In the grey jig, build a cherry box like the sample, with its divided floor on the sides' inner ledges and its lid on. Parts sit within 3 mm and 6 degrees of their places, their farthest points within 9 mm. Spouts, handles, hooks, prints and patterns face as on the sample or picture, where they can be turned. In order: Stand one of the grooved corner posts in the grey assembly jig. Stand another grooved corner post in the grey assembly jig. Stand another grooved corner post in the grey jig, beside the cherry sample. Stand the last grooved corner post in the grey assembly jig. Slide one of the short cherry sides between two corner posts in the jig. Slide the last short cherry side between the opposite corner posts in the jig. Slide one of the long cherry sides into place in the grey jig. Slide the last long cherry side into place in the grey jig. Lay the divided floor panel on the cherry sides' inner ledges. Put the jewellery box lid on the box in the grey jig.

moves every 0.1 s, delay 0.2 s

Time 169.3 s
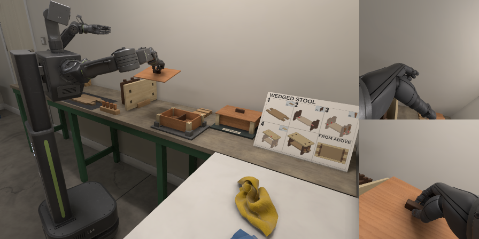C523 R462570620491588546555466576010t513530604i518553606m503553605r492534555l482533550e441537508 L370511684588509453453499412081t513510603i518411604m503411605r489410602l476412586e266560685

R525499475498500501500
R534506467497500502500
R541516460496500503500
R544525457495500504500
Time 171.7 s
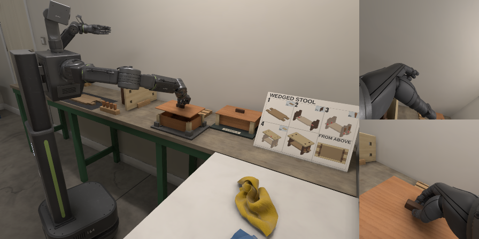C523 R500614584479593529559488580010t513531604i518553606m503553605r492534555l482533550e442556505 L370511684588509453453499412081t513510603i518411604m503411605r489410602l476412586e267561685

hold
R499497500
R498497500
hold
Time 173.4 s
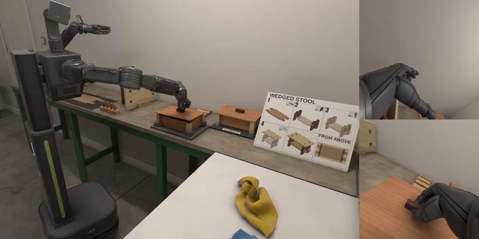C523 R500621584480596521559495581010t513531604i518553606m503553605r492534555l482533550e444557508 L370511684588509453453499412081t513510603i518411604m503411605r489410602l476412586e267560685

R498501504502500499500
R498503501504500499500
R498505499505500500500
R498505497506500500500
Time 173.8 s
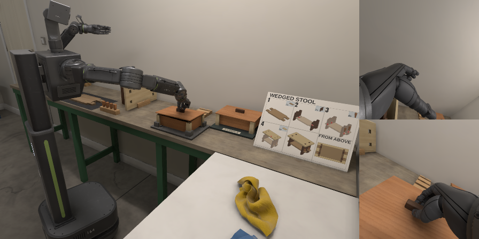C523 R500622585480595522559493581010t513530604i518552606m503553605r492534555l482533550e444557509 L370511684588509453453499412081t513510603i518411604m503411605r489410602l476412586e267561685

R499503496
R500501496
R500501497
R499502497
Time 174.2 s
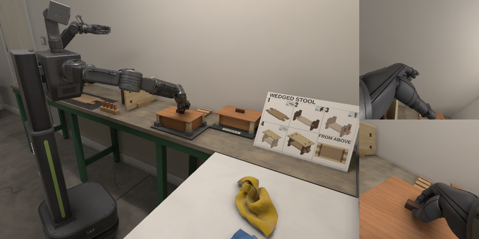C523 R500624584480594527559489580010t513531604i518553606m503553605r492534555l482533550e443560507 L370511684588509453453499412081t513510603i518411604m503411605r489410602l476412586e267561685

R499503498
R499503499
R499503499
hold
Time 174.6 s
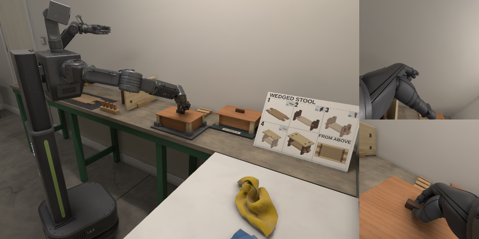C523 R500624584481594527559489580009t514531603i518553606m503553605r492534555l482533550e443560507 L370510684588509453453499412081t513510603i518411604m503411605r489410602l476412586e267560685

hold
R499501500t499498501i500495499m501497500
R499499500t499499500i500498499m500499500
R499498500t500499500i500501500m500501500
Rm499502500
R499496499t500500499i499503500m499503500
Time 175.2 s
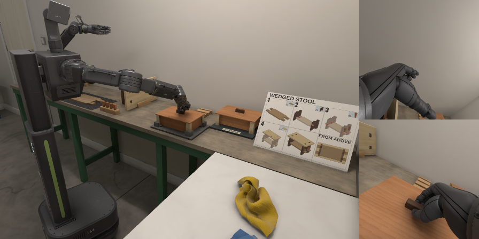C523 R500624584481594527559489580011t513529604i519553606m503553606r492534555l482533550e443560508 L370511684588509453453499412081t513510603i518411604m503411605r489410602l476412586e267560685

R499494499t500498500i499503500m500503500
R499488500t500494500i500506500m500506500
R499481500500500499500t500487501i501510500m501510500e500490497
R500468499t499482501i501513499m502515500e498486494
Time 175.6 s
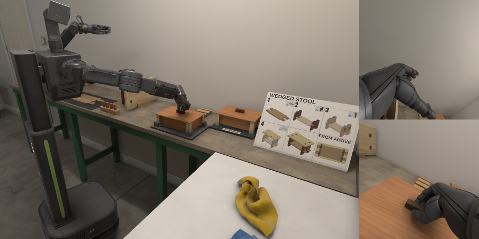C523 R500623584480594527559489580016t513528604i518556606m502557606r492534555l482533550e443560507 L370510684588509453453499412081t513510603i518411604m503411605r489410602l476412586e267560685

R502456496t499480500i501516499m502517499e497481494
R507445489t499479500i501517499m502518499
R513440482t500480499i501518499m501518499
R521444473t500483499i500512500m501514500
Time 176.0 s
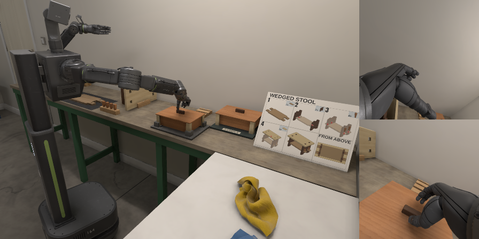C523 R500614584481594527559488580051t513509605i519572606m504573606r492534555l482533550e442555505 L370511684588509453453499412081t513510603i518411604m503411605r489410602l476412586e266560685

R525453467
R524472469i500504499
R520489474
R513499484
